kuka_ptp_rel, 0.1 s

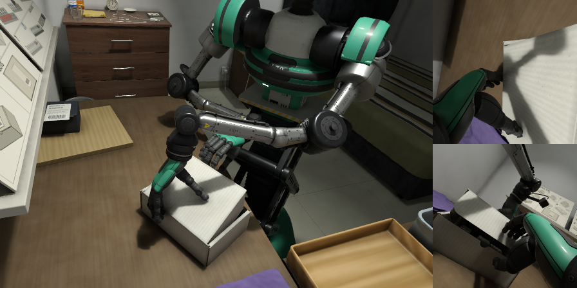R joints 25 31 -83 121 -64 -88 88, 387 -22 866, 75 -6 -66, 66 -4 75, 54, tips 15 12 124, 21 82 125, 3 80 125, -13 82 122, -28 84 110. L joints 65 1 -59 64 36 -91 -10, 553 -10 862, -9 53 -84, -56 68 48, 96, tips 16 12 123, 21 -106 124, 4 -106 125, -13 -106 122, -28 -102 104. Torso joints 262. Base. Camera 976 294 1402, -73 -40 -56, -54 83 11

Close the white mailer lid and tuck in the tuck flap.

R: PTP_REL {A1 0.58, A2 -0.08, A3 -0.47, A4 -1.12, A5 0.28, A6 0.13, A7 1.03}
R: GRIP(54.8)
L: PTP_REL {A1 -0.82, A2 1.06, A3 -0.25, A4 2.30, A5 -0.82, A6 0.55, A7 0.97}
